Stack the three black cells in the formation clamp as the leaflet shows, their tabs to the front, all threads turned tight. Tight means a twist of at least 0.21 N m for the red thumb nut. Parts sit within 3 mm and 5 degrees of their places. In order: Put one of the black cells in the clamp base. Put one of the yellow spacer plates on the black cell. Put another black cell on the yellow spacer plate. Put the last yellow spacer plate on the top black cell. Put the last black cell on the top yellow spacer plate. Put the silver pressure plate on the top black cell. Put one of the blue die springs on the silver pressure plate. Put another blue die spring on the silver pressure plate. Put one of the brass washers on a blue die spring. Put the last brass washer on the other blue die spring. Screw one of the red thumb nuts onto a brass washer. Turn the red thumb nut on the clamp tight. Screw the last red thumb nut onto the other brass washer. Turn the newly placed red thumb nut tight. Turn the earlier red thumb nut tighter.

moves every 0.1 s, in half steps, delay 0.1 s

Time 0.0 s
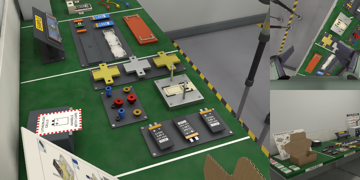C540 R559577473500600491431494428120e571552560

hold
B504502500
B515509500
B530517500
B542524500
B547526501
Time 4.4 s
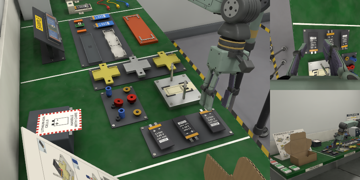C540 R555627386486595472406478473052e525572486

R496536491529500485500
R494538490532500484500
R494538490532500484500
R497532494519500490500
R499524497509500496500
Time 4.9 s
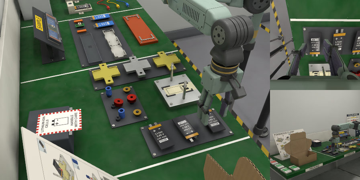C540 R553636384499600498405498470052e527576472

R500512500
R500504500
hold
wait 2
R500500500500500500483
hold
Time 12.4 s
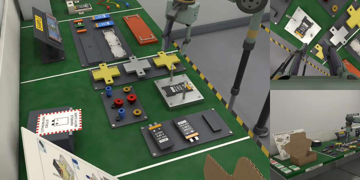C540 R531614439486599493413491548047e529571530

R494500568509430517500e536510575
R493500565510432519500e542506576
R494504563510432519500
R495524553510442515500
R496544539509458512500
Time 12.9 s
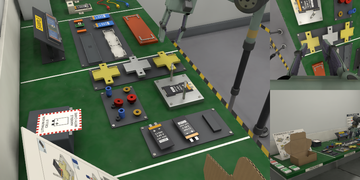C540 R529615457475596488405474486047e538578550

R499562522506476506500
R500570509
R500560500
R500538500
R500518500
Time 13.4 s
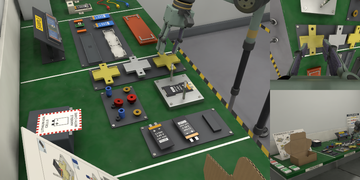C540 R529631461474596487409471471047e541589557

hold
hold
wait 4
R500504500502500497540
R498508499505500491540
R498512499505500487540
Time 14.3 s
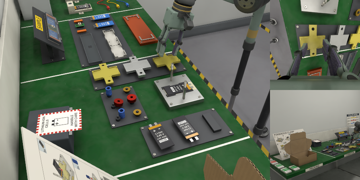C540 R529632461475596488408472471048e541590557

R497512498506500485540
R498512499506500485540
R498512499509500484500
R499514497509500484500
R498514496506500485500
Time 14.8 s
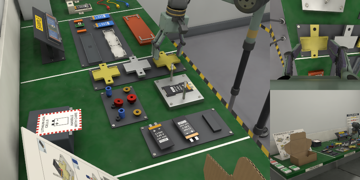C540 R528635461488599494406486469088e538591553

R498514499506500485500
R497512501505500487500
R498516499505500491500
R498518499
R500512500
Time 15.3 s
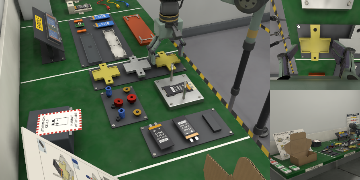C540 R528639460500600500405500469101e535592549

hold
R500500500
hold
hold
R500500500500500500480
hold
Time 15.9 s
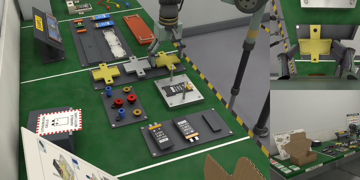C540 R528641460500600500405500469101e535592549

hold
hold
hold
hold
hold
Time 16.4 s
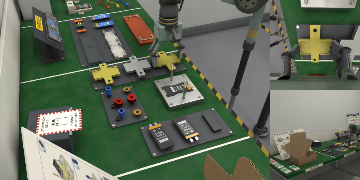C540 R528641460500600500405500469092e535592549

hold
hold
hold
R500488500
R500472500
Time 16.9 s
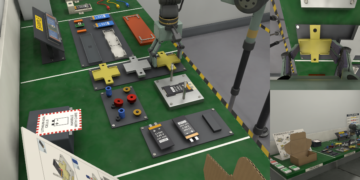C540 R528641460500600500405500469091e535592549

R500446500e507446499
R501426494e507428495
R503414470e494430469
R506422441
R510448414
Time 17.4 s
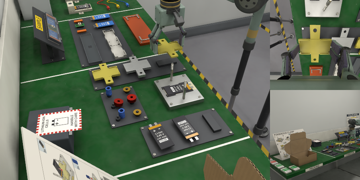C540 R528623456500600500405500469091e535580546

R513476397
R513492388
R512494385
R511496396
R510500414
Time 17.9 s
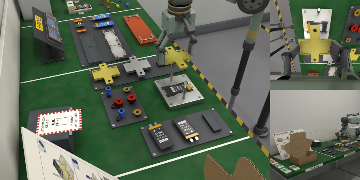C540 R532618428500600501405501469091e527571520

R505512450
R502522480
R498516499
hold
hold
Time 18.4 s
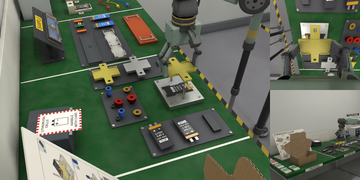C540 R533620419500600500405500469091e525571508

R500500500
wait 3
R500502500
R499506502
R499510502
R499510502
R500510500
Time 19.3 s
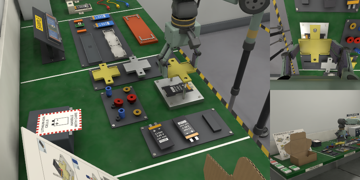C540 R533622419500600500405500469091e525571508

R500510500
R500512500
R500512500
R500512500
R500512500
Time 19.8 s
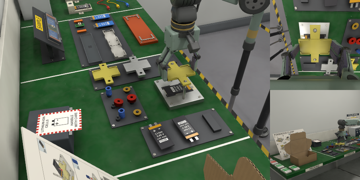C540 R533625419500600500405500469091e524572509

R500510500
R500510500
R500508500
R500508500
R500506500
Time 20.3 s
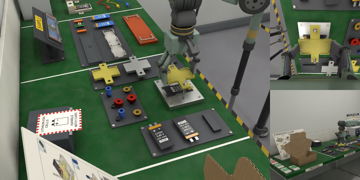C540 R533628419500600500405500469091e524574509

R500506500
R500500500
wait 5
R502500501
hold
R501500498
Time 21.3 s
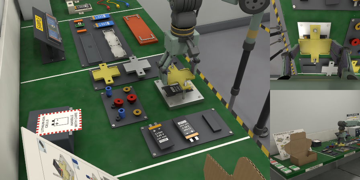C540 R533628419500600500405500469091e524574509

R501502498500502500500
R500504500
R500506500
R500508500
R500508500
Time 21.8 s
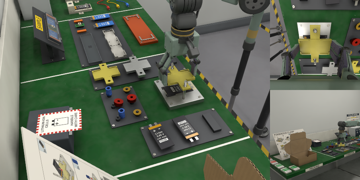C540 R533629419500600500405500470091e524574509

R500510500
R500510500
R500510500
R500510500
R500510500
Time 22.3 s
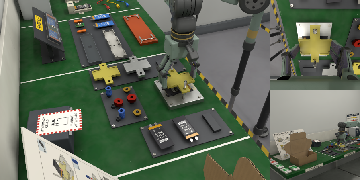C540 R533632419500600500405500470091e523575509

R500510500
R500510500
R500510500
R500510500
R500510500
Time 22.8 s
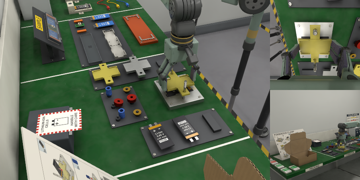C540 R533635419500600500405500470091e523577509

R500510500
R500510500
R500510500
R500510500
R500510500
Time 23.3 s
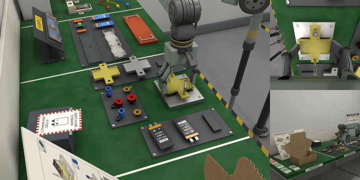C540 R533638419500600500405500470091e523578509

R500508500
R500506500
hold
hold
R500500500500500500510
R500500500500500500509
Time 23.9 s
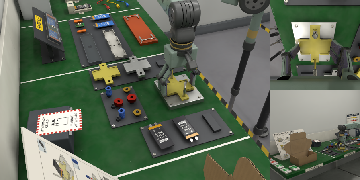C540 R533639419500600500405500470091e522579509

hold
hold
hold
hold
R500488500
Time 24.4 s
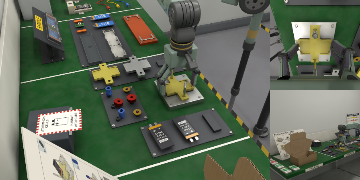C540 R533639419500600500405500470100e522579509

R501474498
R501454482496498502500
R502444460490496506500
R503458426482496511500
R504484399477494517500
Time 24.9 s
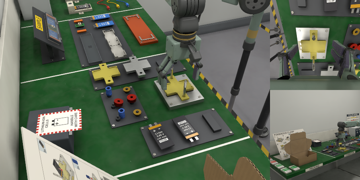C540 R533629413497600495405496468100e523575507

R504498387476492518500
R504500387474492517500
R505502395474494517500
R505508413479494516500
R503518446487496511500
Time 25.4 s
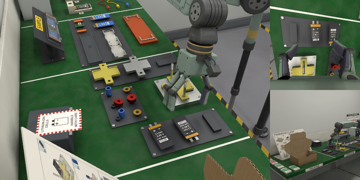C540 R535629385483595473410474466100e524574490

R500524479
R499518497
hold
hold
hold
hold
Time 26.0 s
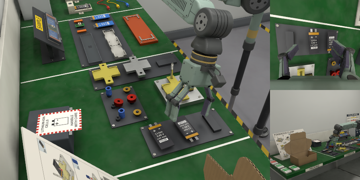C540 R535632380481593470411470466100e524576486

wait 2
R498504499505500496460
R498506496511500493460
R498508496514500492460
R498508496515500490460
R497510498518500489465
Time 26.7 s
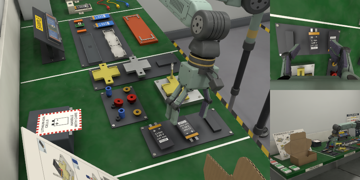C540 R535633380485596476410476464087e524577483

R498510496518500489500
R498508495518500489500
R498508496516500488500
R498510496515500490500
R496510495517500491500
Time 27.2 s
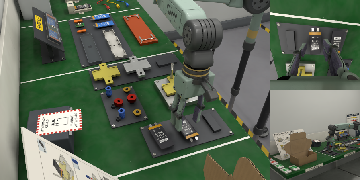C540 R534636379495599491408492461052e526579474

R498512496513500494500
R501516498
R500512500
hold
hold
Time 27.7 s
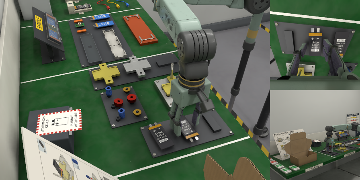C540 R534639378500600500408500461052e527581468

hold
hold
R500500500500500500484
hold
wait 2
R500500500500500500493
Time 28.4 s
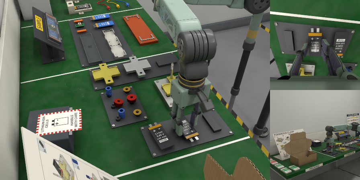C540 R534639378500600500408500461040e527581468

hold
hold
hold
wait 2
R500486500
R500468500
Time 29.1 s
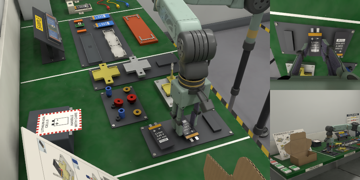C540 R534639378500600500408500461039e527581468

R500438500
R501416503501498498500
R500406516500484500500
R500416532500468500500
R498448552500448500500
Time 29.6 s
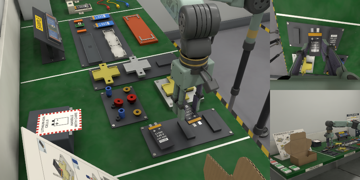C540 R534622379500600500410500457039e529573469

R500484564503432499500
R501500572503424499500
R500502573500424500500
R499500575500424500500
R500500573501424498500e489510568
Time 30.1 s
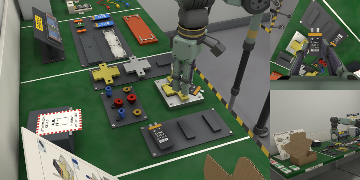C540 R533615396499600499450499414039e525572485

R501502572503424499500e497498567
R501504572502424501500e497506567
R499516566500430500500e498514565
R500534553501442498500e501506558
R501560531503468499500e500510537
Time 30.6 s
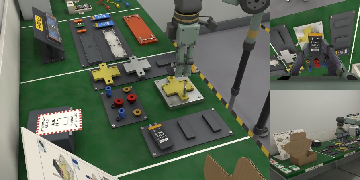C540 R533617415499600499516499401039e523575503

R501572510e496522516
R499566502500498500500
R498542499
R500520500
hold
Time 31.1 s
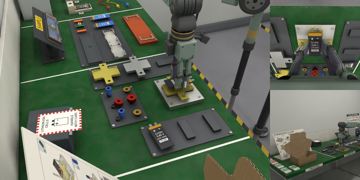C540 R533632419500600500530500405039e522579509

hold
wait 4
R500502500
R500506500
R498508499
R498508499
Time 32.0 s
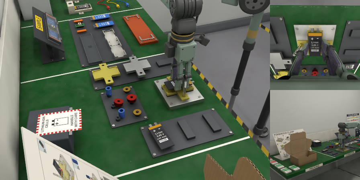C540 R533633419500600499530499405039e522580509

R500508500
R500508500
hold
R500502500
hold
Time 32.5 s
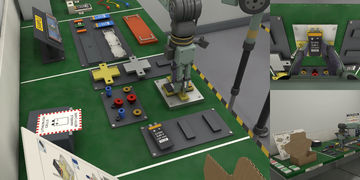C540 R533635419500600499530499405039e522581509

hold
R500500500500500500510
R500500500500500500508
hold
hold
hold
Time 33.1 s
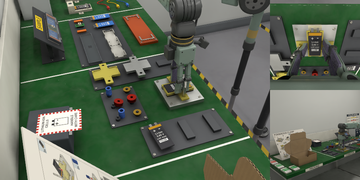C540 R533635419500600499530499405047e522581509

hold
R500486500
R500466500
R500436500
R496416502500504500500
R470422513498524503500
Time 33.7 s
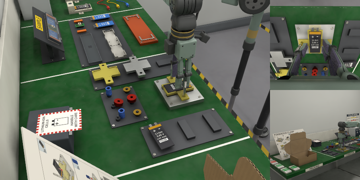C540 R533628419500600499530499405047e523578508

R440444526495546509500
R418472536493562512500
R407488542489572515500
R402498543485576514500
R404500544483574513500
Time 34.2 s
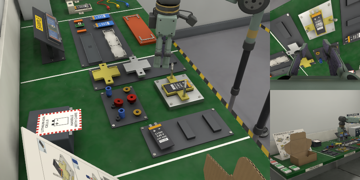C540 R517615426491599496488495401047e527569517

R402502543481574512500
R405500543480574511500
R406500541476572510500
R406500541474570509500
R410510541474566509500
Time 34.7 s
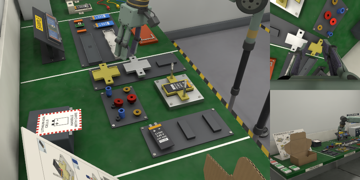C540 R491615436476596489430475433047e530569529

R420526535477560508500
R452554519485536506500
R483572506
R500566500
R503544499
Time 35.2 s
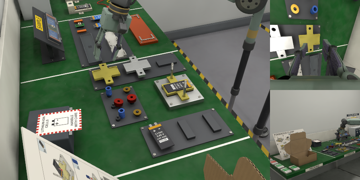C540 R475625443466593486411464472047e530575535

R503522499500500500500
hold
hold
hold
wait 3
R498504499501500494540
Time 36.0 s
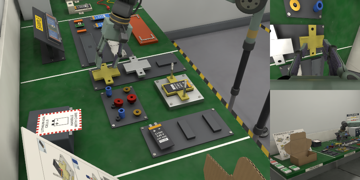C540 R475631443466593486411463472047e530578536

R498510499504500489540
R497514498507500483540
R497514498508500482540
R497514498507500479540
R497516498507500479533
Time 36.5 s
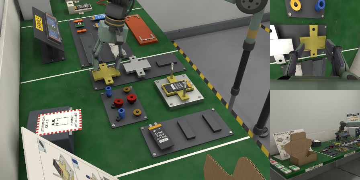C540 R474633443476597490408475471070e528579531

R497516498509500480500
R497516498508500482500
R497516498508500482500
R497516501507500483500
R498516499504500489500
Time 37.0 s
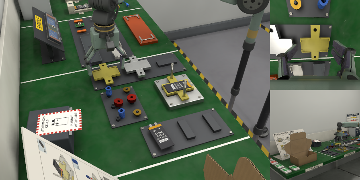C540 R473638443495600498405494469103e524581521

R500518500
R500512500
hold
hold
R500500500
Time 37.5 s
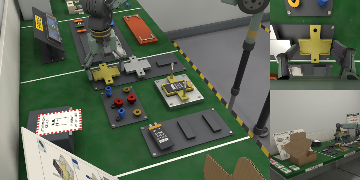C540 R473641442500600500405500469103e523583518

hold
hold
R500500500500500500478
hold
hold
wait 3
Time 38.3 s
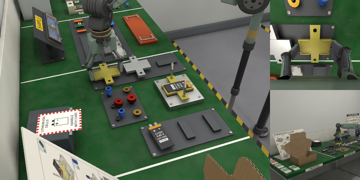C540 R473641443500600500405500469092e523583518

hold
hold
hold
hold
R500486500
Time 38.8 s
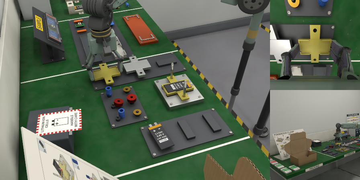C540 R473641443500600500405500469091e523583518

R503468499
R509438496
R524418490
R551414478
R579430466
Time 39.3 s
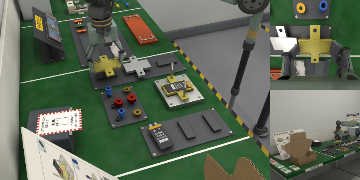C540 R475629442500600499405499469091e524577518

R597458458
R608480455
R613492454
R613494454
R614496452
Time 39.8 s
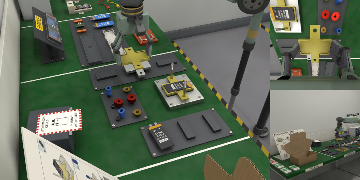C540 R501619431499600500405499469091e527569518

R617496451
R605498456
R590500463
R558512475
R526522487
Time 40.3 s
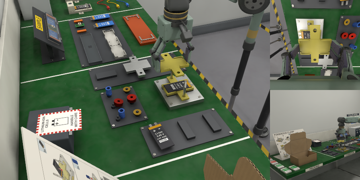C540 R530618420499600500405499469091e527564511

R506518497
hold
hold
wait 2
R500500500
hold
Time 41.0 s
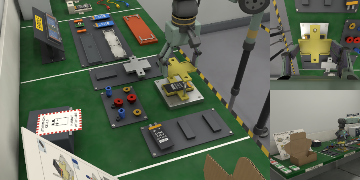C540 R533621419500600500405500469091e527565509

hold
R500502500
R499506502
R499508502
R500510500e495512502
R500510500
R500512500
